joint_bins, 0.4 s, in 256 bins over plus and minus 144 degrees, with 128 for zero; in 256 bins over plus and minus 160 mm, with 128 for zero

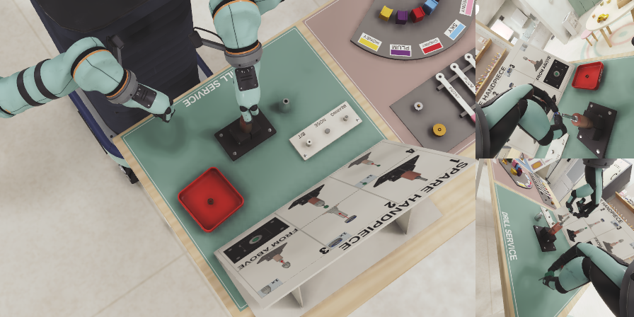R joints 24 33 -35 131 55 -99 56, 389 -86 77, 4 3 -100, 83 55 5, 2, tips 13 28 104, 14 48 105, 6 38 53. L joints 67 41 -63 113 65 -94 86, 495 47 137, 8 8 -99, -92 40 -4, 2, tips 15 -28 90, 17 -48 92, 5 -38 53. Torso joints 259. Base. Camera 835 -232 1234, -24 18 -95, 58 82 1

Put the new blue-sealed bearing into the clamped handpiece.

128 128 128 128 128 128 128 0 128 128 128 128 128 128 128 128 128 127 127 127 127 126 129 128 1 128 128 128 128 128 128 128 128 128 128 128 128 128
